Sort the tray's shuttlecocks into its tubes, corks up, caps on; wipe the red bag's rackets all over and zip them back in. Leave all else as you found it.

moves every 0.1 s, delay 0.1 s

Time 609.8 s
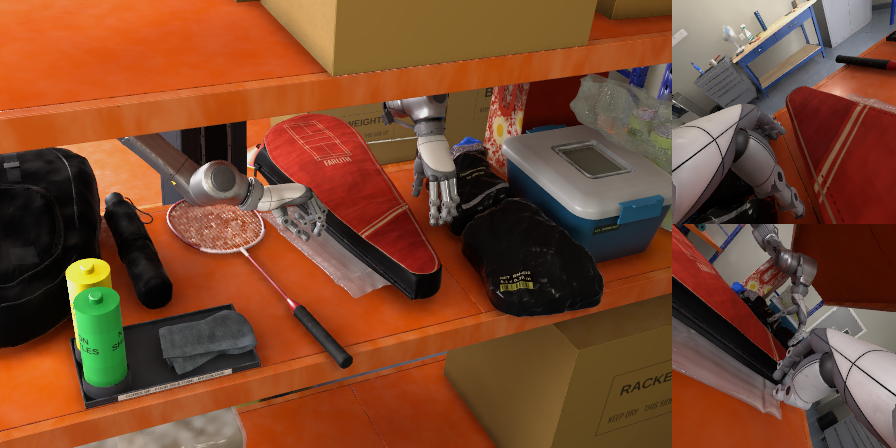C534 R498740602548588498581457539006t517539634i526562636m507562635r489544572e384662615 L560739631494600497464500593100t509507634i525391635m507391635r489390632e585685741

Rt495471502i501533503m501525503r500501526
Rt493459500i500542500m500539502r498529553
Rt494463497i498534496m500537499r497559553
Rr498566530
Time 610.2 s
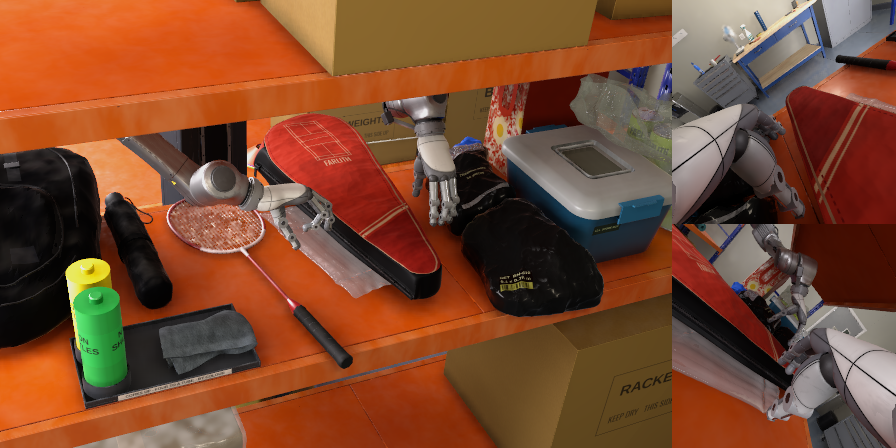C534 R498740602548588498581457539076t511505637i527601638m507593639r487555615e384662615 L560739631494600498464500593100t509507634i525391635m507391635r489390632e585685741

Rm499514497r502536507
Rr502517498
Rr502507499
Rt500499500e500507498
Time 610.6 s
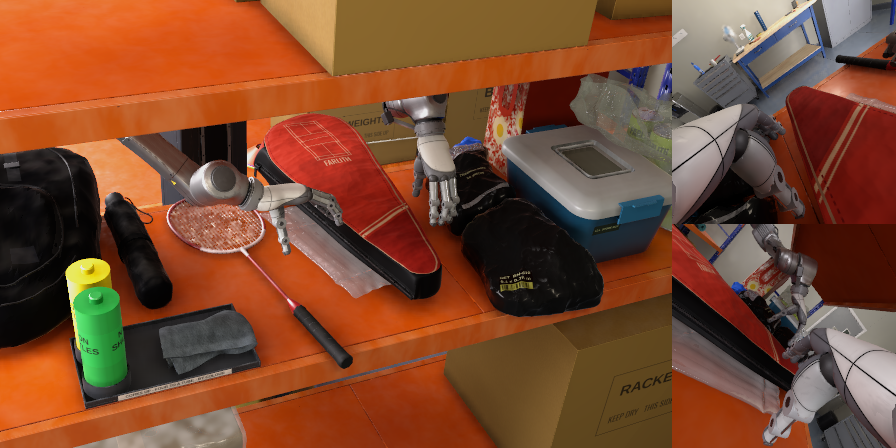C534 R498740602548588498581457539104t509491633i525609636m506612635r488609632e384662615 L560739631494600497464500593100t509507634i525391635m507391635r489390632e585685741

Re497516497
Re494521497
Re492521498
Re494521498
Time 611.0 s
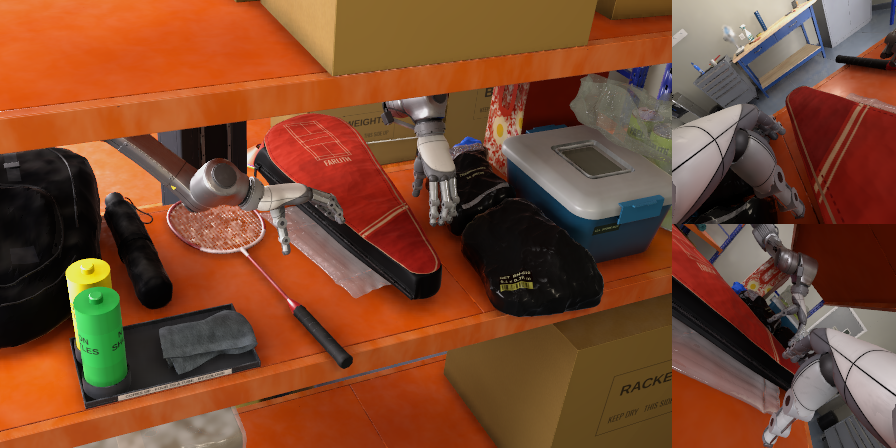C534 R498740602547588498581457539104t509490633i525609636m506613635r489613632e381667615 L560739631494600497464500593100t509507634i525391635m507391635r489390632e585685741

Re495521498
Re496521498
Re498521498
Re498522498
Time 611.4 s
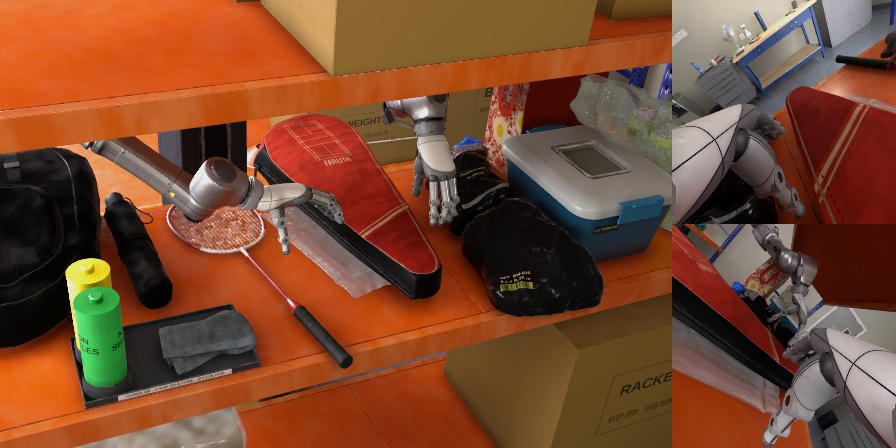C534 R498740602547588498581457539104t509490633i525609636m506613635r489613632e378675614 L560739631494600497464500593100t509507634i525391635m507391635r489390632e585685741

Re496523499
Re499518499
hold
hold
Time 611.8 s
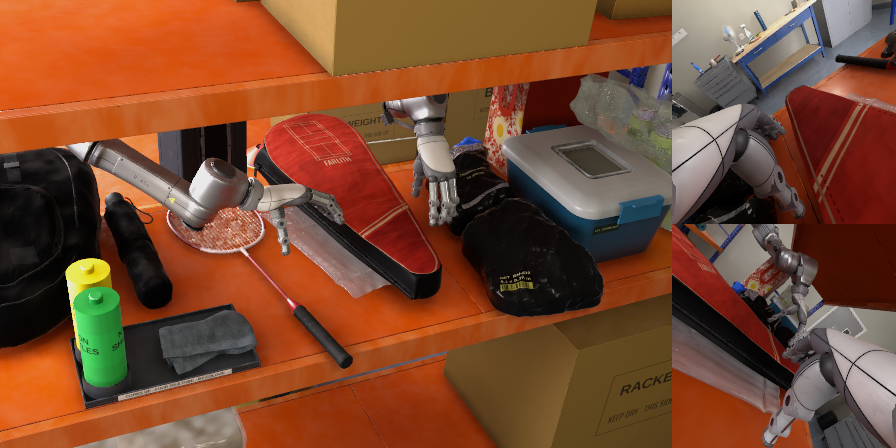C534 R498740602547588498581457539104t509490633i525609636m506613635r489613632e376683615 L560739631494600498464500593100t509507634i525391635m507391635r489390632e585685741

hold
hold
R504506498500499502500t500501500i500502499m500499500r500499500 L500508501
R509515495500499505500t500503501i500500499r500496500 L500517501500499500500
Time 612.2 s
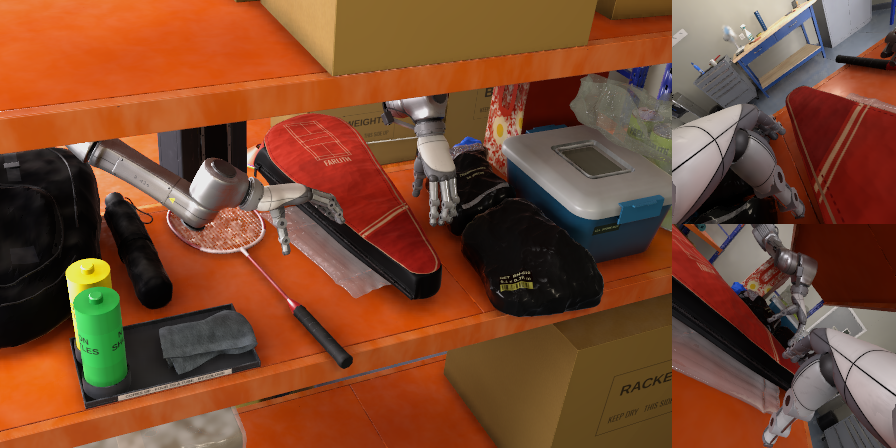C534 R499740602547588498581457539104t509490633i525609636m506613635r489613632e376683615 L560740631494600497464500593100t509507634i525391635m507391635r489390632e585685741

R512519493501499507500t500512503i500497501m500496501 L500523500
R512519492501499507500t500501500i500504499m500499500r500500499 L500523500
R512518494500499507500t499500500i500504499m500499500r500499500 L499520500500499500500
R511517498500500506500t499514502i500494501m500494500 L497517499
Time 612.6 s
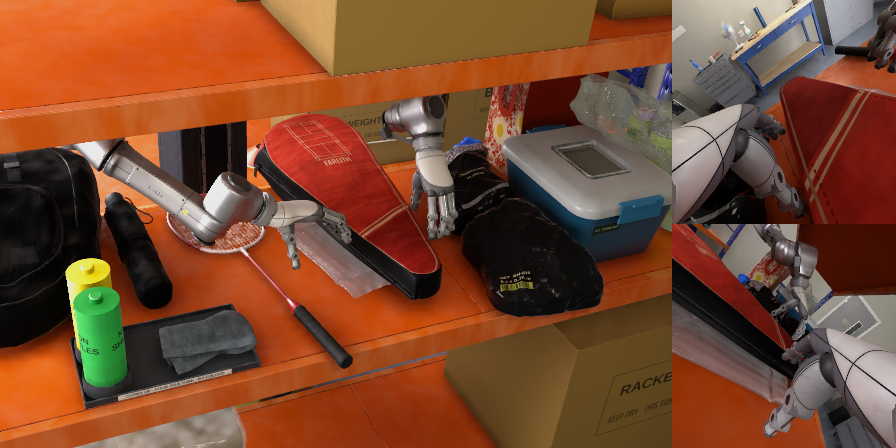C534 R503749598539592501584464540097t510496635i524608636m506610636r489610631e384684611 L560749630494600498463500593100t509507634i525391635m507391635r489390632e584690740

R511514502500500504500t500499500i500502500m500499500r500499500 L494511497
R510511505t499498499i500502499 L492506496e496503493
R510508507499500501500t499507500i500498501m500497500 L494502498
R508507508t499496499i500500499m501500500
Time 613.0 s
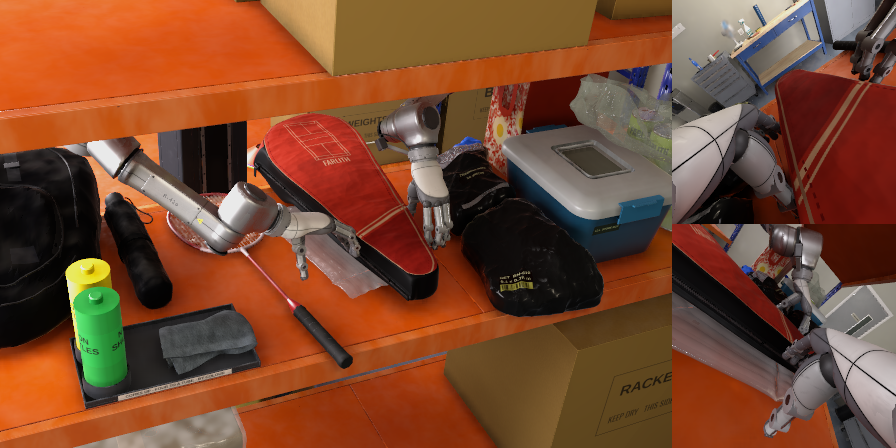C534 R507755598534594501586468540096t510497635i524609636m506609636r489609631e392686609 L557754629494600498463500593100t509507634i525391635m507391635r489390632e583694738

R506503506
Rm500502500
Lt500500499
Ri500501500
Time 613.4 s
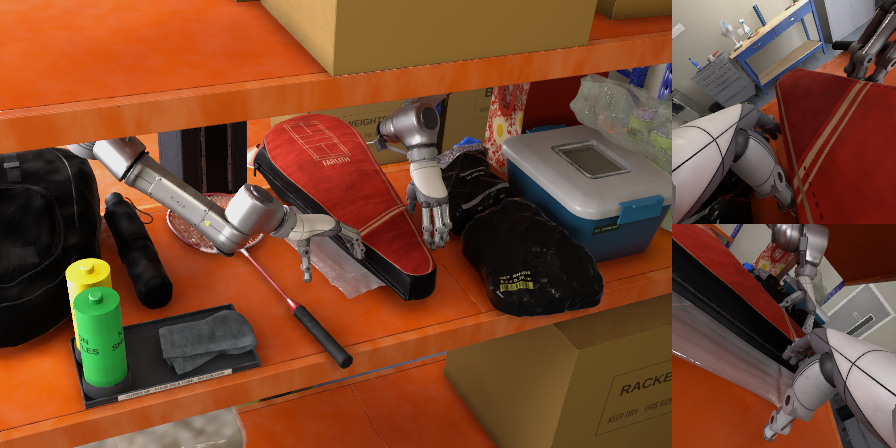C534 R510757600534594500586469541098t509494634i524608635m507608636r489609631e394688608 L557754629494600498463500593100t509507634i525391635m507391635r489390632e582694737

hold
hold
R499498502
R499498503 Lt500501500
hold
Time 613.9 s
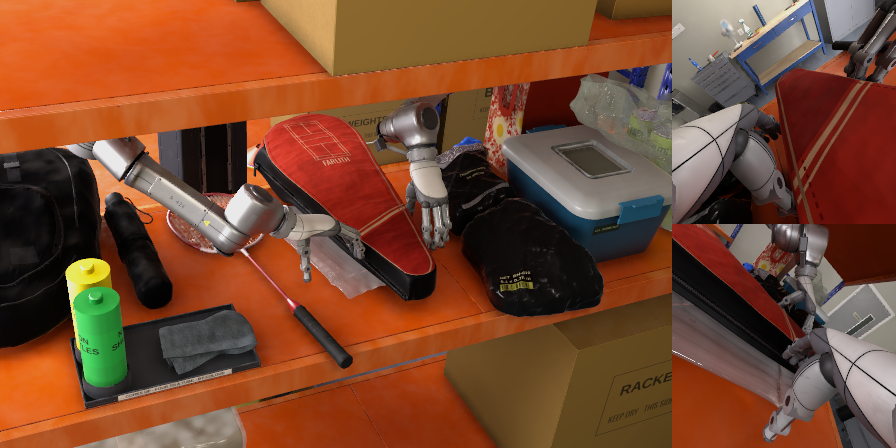C534 R509757600534594500586469541099t509493634i525609635m506608636r489609631e394688608 L557754628494600498463500593099t509507633i525391635m507391635r489390632e582694737

hold
hold
R495499498m500501499 Lt500500501
R490499495
R488499493499499501500m500501500
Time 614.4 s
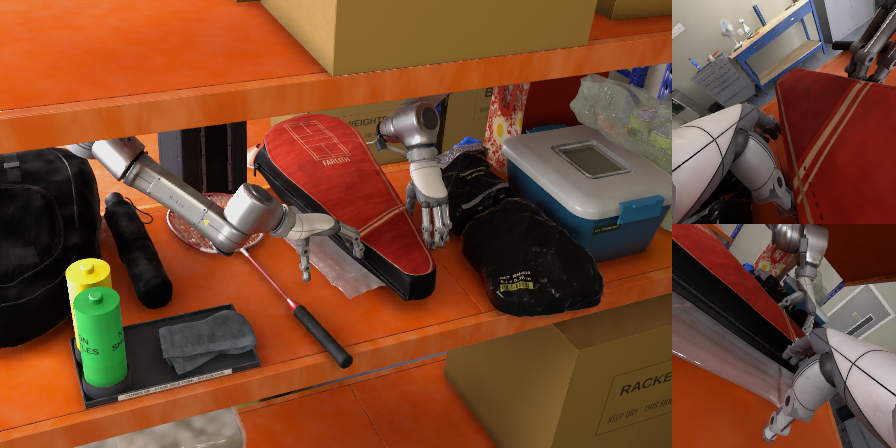C534 R509757600534594500586469540099t509493634i525609635m506608635r489609631e393687609 L557754628494600498463500593101t509508633i525391635m507391635r489390632e582694737

R489500493498499503500
R491502494497498506500 Lt500499500
R493502495495496508500
R493503496495496509500 Lt500499500
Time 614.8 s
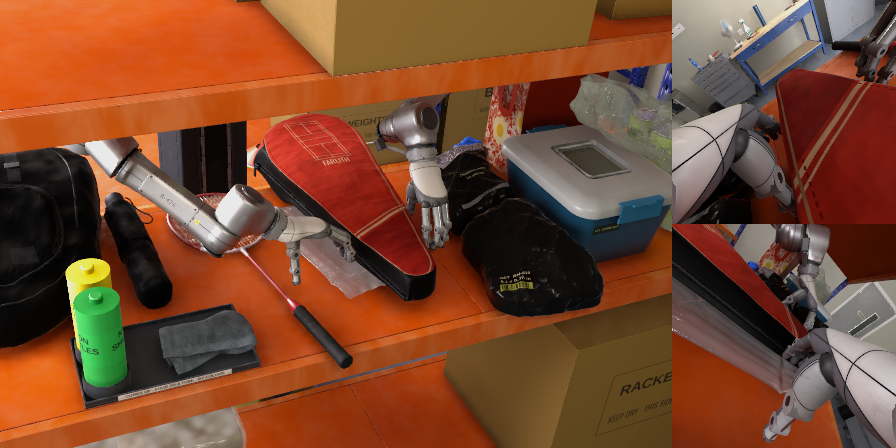C534 R504757596530595499586473543100t509493634i525609635m506609635r489609631e392685609 L557754628494600498463500593100t509508634i525391635m507391635r489390632e582694738

R494502496495496508500
R496500498497498505500
hold
R499499501500500501500
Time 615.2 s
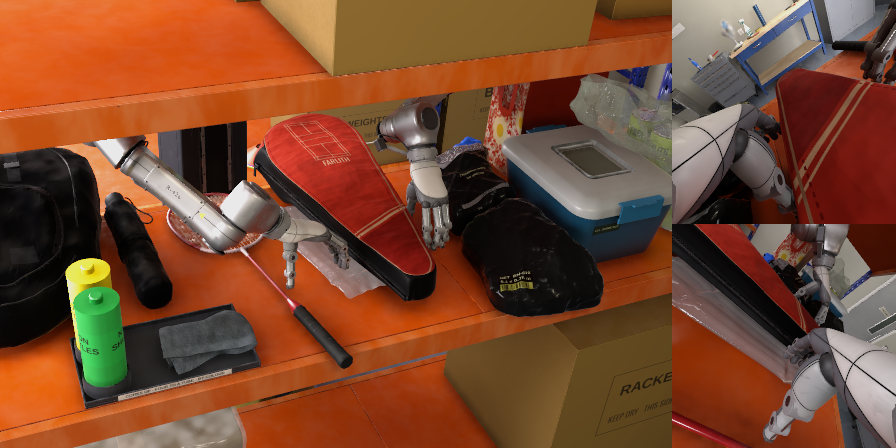C534 R501759594520598495586485548100t509493634i525609635m506609635r489609631e396680608 L557754628494600498463500593099t509506634i525391635m507391635r489390632e582694737

Lt500501500
R500499502
hold
hold
Ri501515495m500516497r498516496
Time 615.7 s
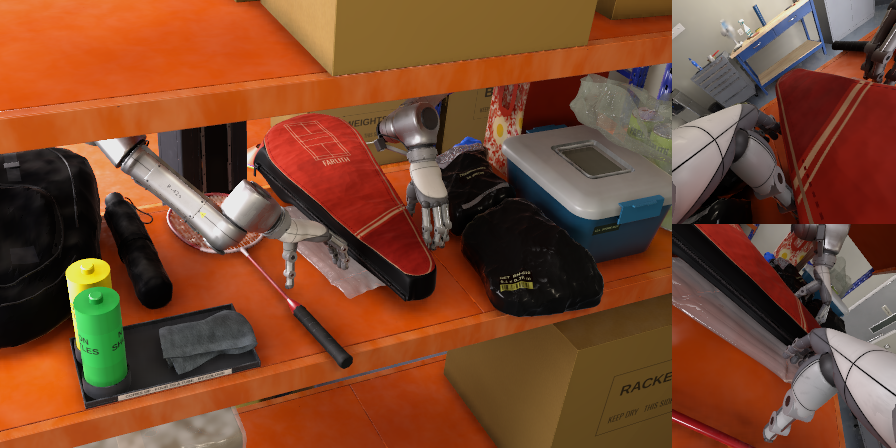C534 R501759594519598495586486548100t509493634i525609635m506609635r489609631e396680608 L557754628494600498463500593100t509508634i525391635m507391635r489390632e582694737

Ri502518493m499519496r497519494
Ri502518493m499519495r497518493 Lt500499500
Ri501514492m500514495r498515493
Ri501513492m500511497
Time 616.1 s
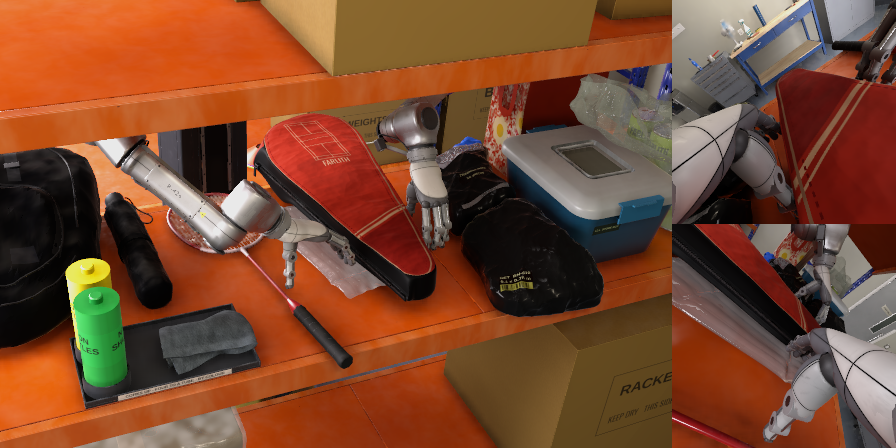C534 R501759594519598495586486548104t509493634i526626629m506628632r486627626e396680608 L557754628494600498463500593100t509507634i525391635m507391635r489390632e582694737

Rm500508498r499508496
Rm500506498
Rm500506498
hold
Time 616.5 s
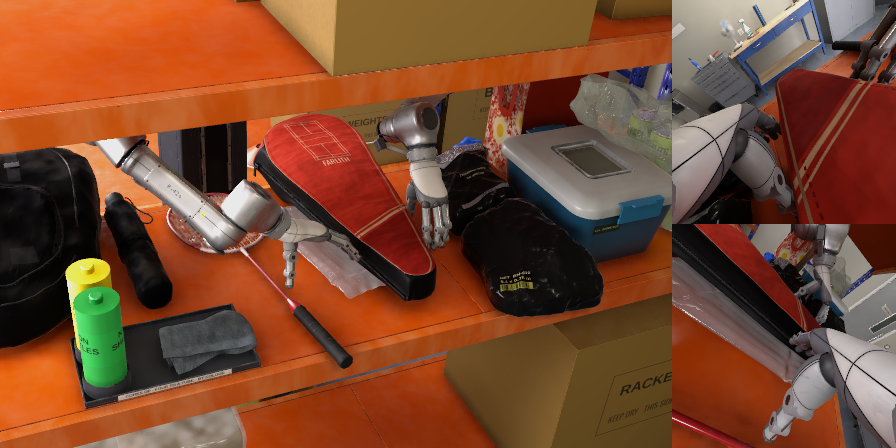C534 R501759594519598495586486548104t509493634i527639621m506640628r485639620e396680608 L557754628494600498463500593099t509506634i525391635m507391635r489390632e582694737

hold
R503499503502500497500
R507499505503500494500 Lt500501500
R508500507502500495500
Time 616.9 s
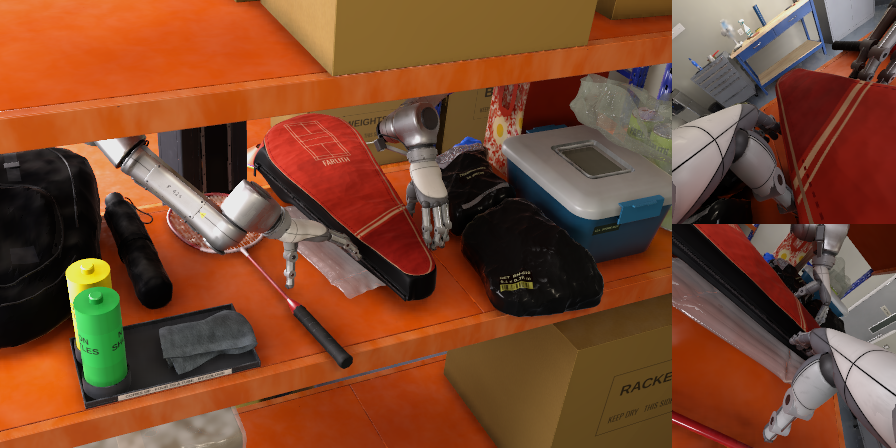C534 R502759595520598496586484548104t509493634i527639621m506645627r485640620e396681608 L557754629494600498463500593099t509506634i525391635m507391635r489390632e582694737

R508500508501500498500
R508499508
R509499508 Lt500499500
R509499508
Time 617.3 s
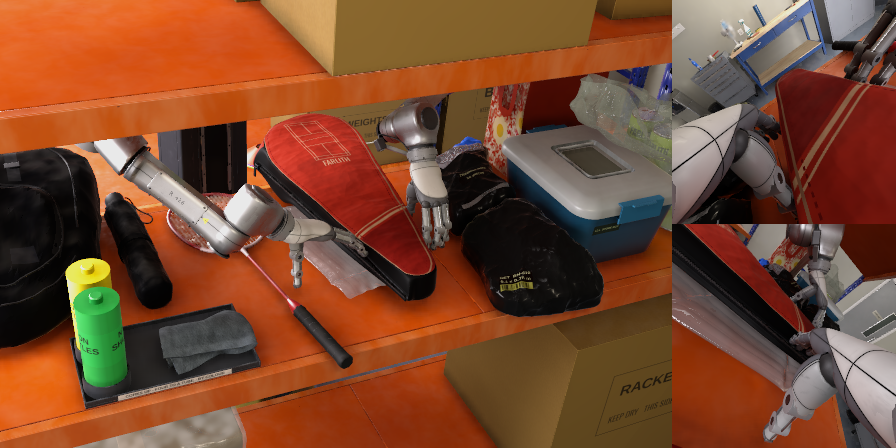C534 R505759597525597498585479548104t509493634i527639621m505644627r485640620e397684608 L557754629494600498463500593101t509508634i525391635m507391635r489390632e582694738

R508499508
R508499509
R509499509 Lt500498500
R509499509
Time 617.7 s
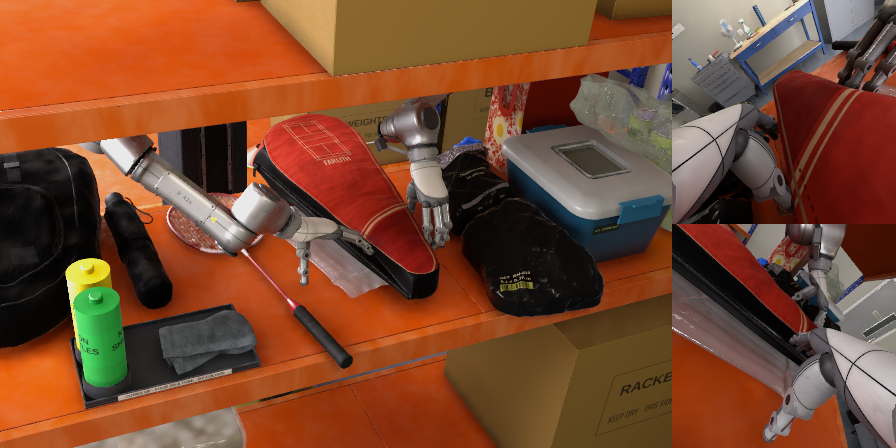C534 R508759599525597498586479547104t509493634i527639621m505641629r485640620e399684607 L557754629494600498463500593101t509509633i524391635m507391635r489390632e583694738

R509499510 Lt500497500i501499500
R509499510
R508499509 Lt500498501
R505499506 Lt500498501
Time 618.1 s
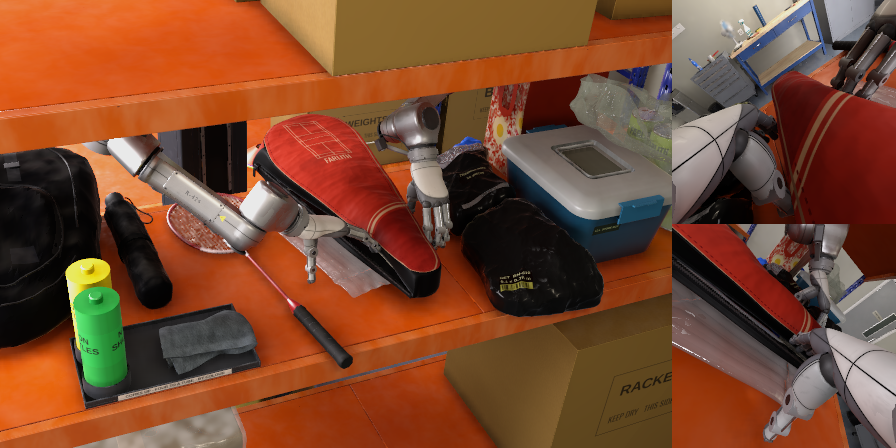C534 R512759602525597498586479547104t509493634i527639621m504640630r485640620e402684607 L557754629494600498463500593100t509507633i524391636m507391635r489390632e583694738

Li502499500
hold
Lt500497501
R502498504
R505498506 Li502501500
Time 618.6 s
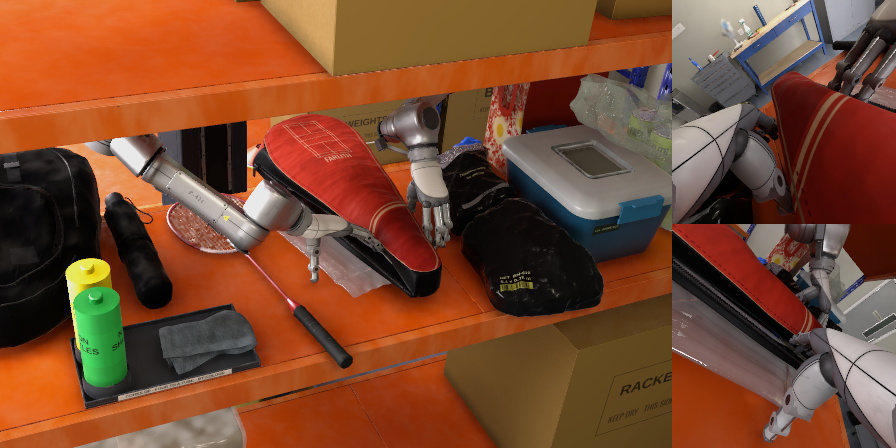C534 R513760602525597498586479547104t509493634i527639621m504640630r485640620e402684607 L557754629494600498463500593100t509507634i525390636m507391635r489390632e583694738

R508498508
R509498510 Li502500499
R509498510
R509498510
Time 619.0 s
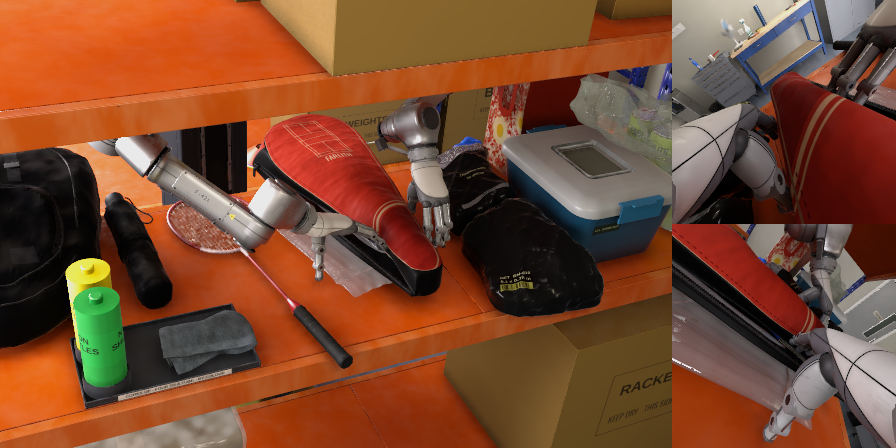C534 R516760604525597498586479547104t509493634i527638621m504640630r485639620e404684607 L558754629494600498463500593099t509507634i525392636m507391635r489390632e583694738

R510498510
R510498510
R510497510 Li502497500
R510497510
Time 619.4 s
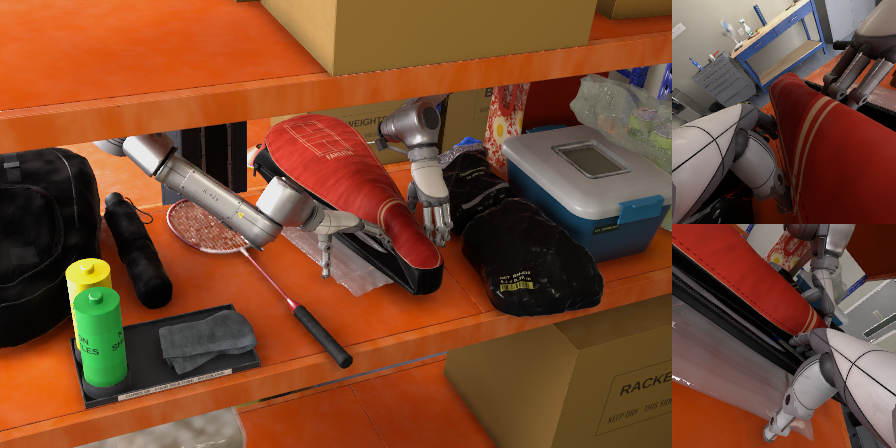C534 R519760607525597498586479547104t509493634i526637622m504639630r485638621e407684606 L558754629494600498463500593099t509507634i524393635m507391635r489390632e583694738

R509497510 L497499500500500500500
R507498509 Li503497499
Li503496499
hold
